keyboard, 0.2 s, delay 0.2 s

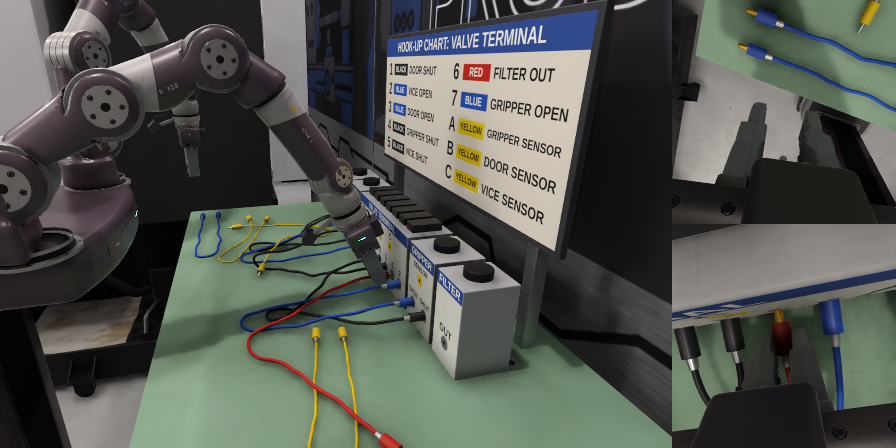R 77 399 782, 40 91 9, 22 1 -98, 14. L -408 284 1204, 0 100 1, 41 1 -91, 30. Base. Camera 448, 0 35 94, 100 1 0

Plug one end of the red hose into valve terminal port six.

R> d8 f1 w2 x14
